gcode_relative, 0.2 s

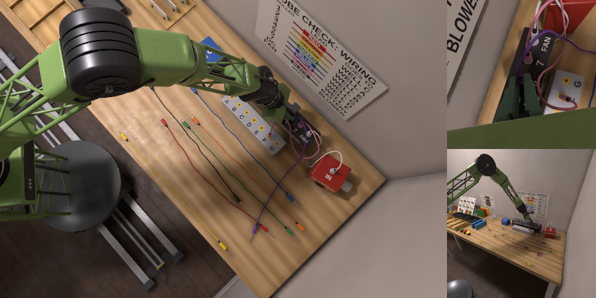R 1063 41 94, 54 -25 -81, -42 -91 0, 11. Camera 826 -223 1188, -1 17 -99, 99 -14 -3

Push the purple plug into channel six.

G91 G1 X0.0 Y-0.1 Z0.0 A0.0 B-0.2 C0.0 S24.0
